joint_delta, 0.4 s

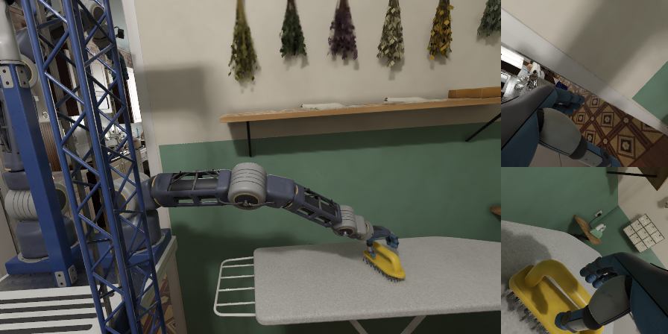R joints -75 -81 -145 52 0 1 -43, 253 -920 958, 10 -32 -94, 29 -89 34, 58, tips 13 4 105, 18 74 105, 3 75 105, -10 75 102. L joints -8 -5 22 63 -16 89 27, 523 -28 1595, 0 0 -100, -100 0 0, 81, tips 13 10 103, 18 -89 104, 3 -89 105, -11 -90 102. Torso joints 684. Camera -562 -507 1470, 97 1 -24, -1 -100 -7

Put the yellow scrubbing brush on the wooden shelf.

R500497502497499500499493t500505500i500495500m500494500r500494500
